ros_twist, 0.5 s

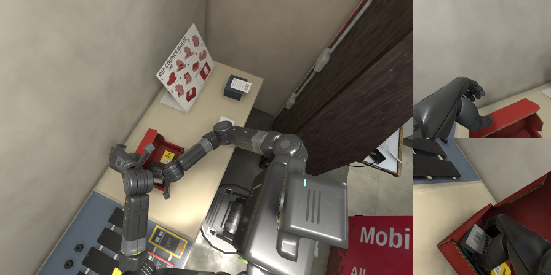R 492 11 896, 5 -13 -99, 95 32 0, 47, tips 16 16 124, 21 78 125, 4 79 125, -12 78 122, -27 75 109. L 562 0 1158, 23 -42 -88, -97 -4 -23, 46, tips 15 -17 125, 21 -77 126, 4 -78 126, -13 -78 121, -27 -81 109. Base. Camera 207 99 1873, 14 -36 -92, -91 -41 2

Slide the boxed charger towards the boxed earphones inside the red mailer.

right_twist: {linear: {x: 0.003, y: -0.008, z: -0.011}, angular: {x: 0.00, y: 0.00, z: -0.11}}
right_gripper: {position: 0.049}
right_thumb: {thumb_x: 0.000, thumb_y: -0.026, thumb_z: 0.003}
right_index: {index_x: 0.000, index_y: 0.016, index_z: 0.002}
right_middle: {middle_x: 0.000, middle_y: 0.007, middle_z: 0.002}
right_ring: {ring_x: -0.001, ring_y: 0.006, ring_z: 0.000}
right_little: {little_x: 0.000, little_y: 0.003, little_z: 0.000}
left_twist: {linear: {x: 0.000, y: 0.000, z: 0.000}, angular: {x: 0.00, y: 0.00, z: 0.00}}
left_gripper: {position: 0.046}
left_thumb: {thumb_x: 0.000, thumb_y: 0.000, thumb_z: 0.000}
left_index: {index_x: 0.000, index_y: 0.000, index_z: 0.000}
left_middle: {middle_x: 0.000, middle_y: 0.000, middle_z: 0.000}
left_ring: {ring_x: 0.000, ring_y: 0.000, ring_z: 0.000}
left_little: {little_x: 0.000, little_y: 0.000, little_z: 0.000}
cmd_vel: {linear: {x: 0.000, y: 0.000}, angular: {z: 0.000}}
